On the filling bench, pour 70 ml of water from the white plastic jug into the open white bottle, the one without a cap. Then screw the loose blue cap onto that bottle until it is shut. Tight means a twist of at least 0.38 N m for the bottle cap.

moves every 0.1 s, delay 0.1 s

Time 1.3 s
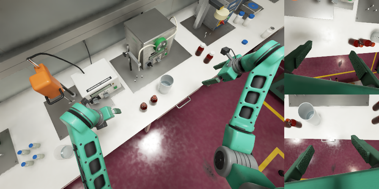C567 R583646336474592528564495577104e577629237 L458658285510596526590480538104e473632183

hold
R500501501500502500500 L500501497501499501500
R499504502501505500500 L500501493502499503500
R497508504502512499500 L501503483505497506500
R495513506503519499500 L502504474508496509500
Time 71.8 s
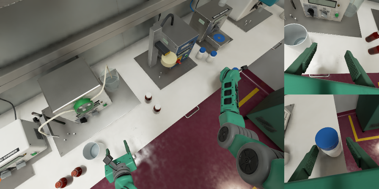C568 R659699375558564550565500424076e590632258 L471668254468570564590500544076e478625119

R474466474
R474466473
R479471477
R485479483
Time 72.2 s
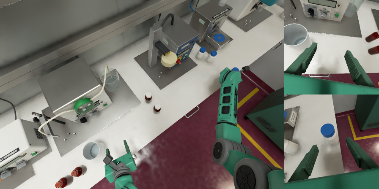C568 R650687365558564550565500424076e584635244 L471668254468570564590500544076e478625119

R492487490
hold
hold
hold
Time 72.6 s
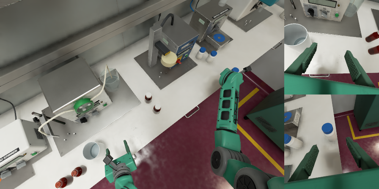C568 R645681360558564550565500424076e582636238 L471668254468570564590500544076e478625119

hold
hold
hold
hold
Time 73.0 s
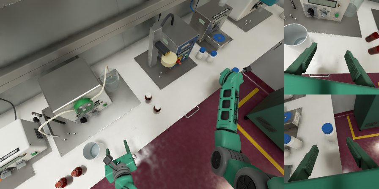C568 R645681360558564550565500424076e582636238 L471667254468570564590500544076e478625119

hold
hold
hold
hold
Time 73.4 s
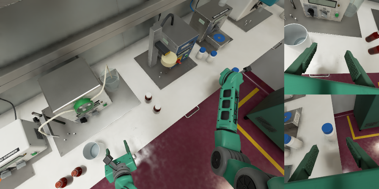C568 R645681360558564550565500424076e582636238 L471667254468570564590500544076e478625119

hold
hold
hold
hold
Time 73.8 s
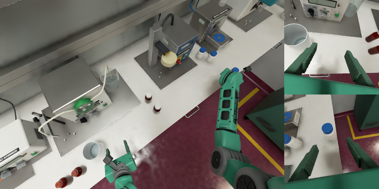C568 R645681360558564550565500424076e582636238 L471668254468570564590500544076e478625119

hold
hold
hold
hold
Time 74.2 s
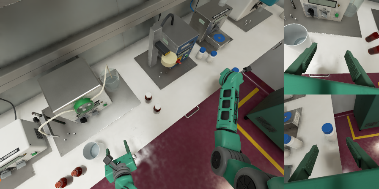C568 R645681360558564550565500424076e582636238 L471668254468570564590500544076e478625119

done
